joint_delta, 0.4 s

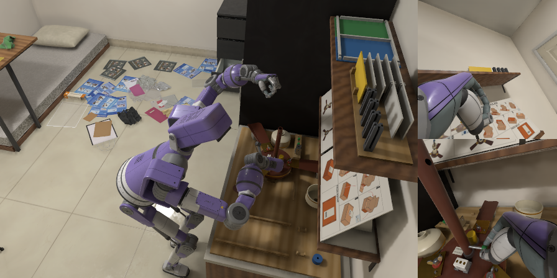R joints 105 9 -81 101 34 -66 111, 518 206 895, -2 65 -76, 100 -3 -5, 3, tips 16 33 125, 16 57 126, 7 44 67, -10 42 60. L joints 127 84 -51 114 133 -29 -3, 458 209 1312, 48 -77 -42, -45 20 -87, 0, tips 17 -39 106, 19 -51 107, 7 -44 68, -10 -41 61. Torso joints 326. Base. Camera 454 -946 2181, -17 69 -71, 97 23 -1

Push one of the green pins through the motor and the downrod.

R499481498498482470524497t501505499i501495499m500500500r500500500 Lt501498499i500501499m500500501r500500501 B500500500
